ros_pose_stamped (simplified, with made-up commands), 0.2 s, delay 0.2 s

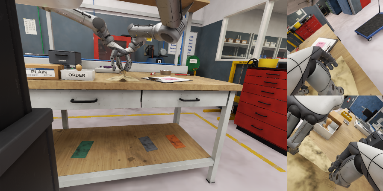R 701 -254 909, 0 2 -100, 0 100 2, 0, tips 16 37 133, 25 51 135, 6 52 135, -11 51 132. L 562 -234 918, 0 -1 -100, 0 100 -1, 57, tips 13 -14 134, 25 -87 136, 6 -88 135, -11 -88 131. Camera -224 -185 967, 94 -23 -25, -22 -97 6
right_pose: {position: {x: 0.7012, y: -0.2542, z: 0.9087}, orientation: {x: 0.001, y: 1.000, z: 0.008, w: 0.001}}
right_gripper: {position: 0.0000}
right_thumb: {thumb_x: 0.0164, thumb_y: 0.0373, thumb_z: 0.1333}
right_index: {index_x: 0.0252, index_y: 0.0514, index_z: 0.1348}
right_middle: {middle_x: 0.0062, middle_y: 0.0519, middle_z: 0.1345}
right_ring: {ring_x: -0.0111, ring_y: 0.0510, ring_z: 0.1316}
left_pose: {position: {x: 0.5618, y: -0.2339, z: 0.9181}, orientation: {x: 0.001, y: -1.000, z: 0.007, w: 0.000}}
left_gripper: {position: 0.0575}
left_thumb: {thumb_x: 0.0126, thumb_y: -0.0140, thumb_z: 0.1339}
left_index: {index_x: 0.0248, index_y: -0.0874, index_z: 0.1357}
left_middle: {middle_x: 0.0062, middle_y: -0.0879, middle_z: 0.1352}
left_ring: {ring_x: -0.0113, ring_y: -0.0878, ring_z: 0.1311}

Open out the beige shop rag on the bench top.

right_pose: {position: {x: 0.7016, y: -0.2531, z: 0.9012}, orientation: {x: 0.001, y: 1.000, z: 0.008, w: 0.001}}
right_gripper: {position: 0.0278}
right_thumb: {thumb_x: 0.0145, thumb_y: 0.0250, thumb_z: 0.1344}
right_index: {index_x: 0.0256, index_y: 0.0715, index_z: 0.1365}
right_middle: {middle_x: 0.0063, middle_y: 0.0721, middle_z: 0.1356}
right_ring: {ring_x: -0.0111, ring_y: 0.0751, ring_z: 0.1327}
left_pose: {position: {x: 0.5617, y: -0.2340, z: 0.9181}, orientation: {x: 0.002, y: -1.000, z: 0.007, w: 0.000}}
left_gripper: {position: 0.0576}
left_thumb: {thumb_x: 0.0122, thumb_y: -0.0136, thumb_z: 0.1346}
left_index: {index_x: 0.0248, index_y: -0.0876, index_z: 0.1357}
left_middle: {middle_x: 0.0062, middle_y: -0.0874, middle_z: 0.1359}
